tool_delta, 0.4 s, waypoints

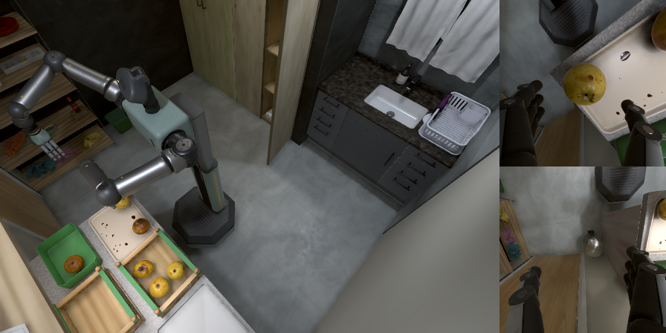R -1071 1215 865, 0 100 0, 71 0 -70, 126, tips 0 -75 145, 23 74 147, 0 74 147, -23 74 147. L -757 1398 674, -1 100 2, 11 2 -99, 122, tips 0 71 145, 23 -68 147, 0 -69 147, -23 -69 146. Base. Camera 2427, 0 85 53, 100 0 0

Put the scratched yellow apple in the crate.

R500500500 L503504546500501500489t500495500i500508500m500506500r500508500 B500500500
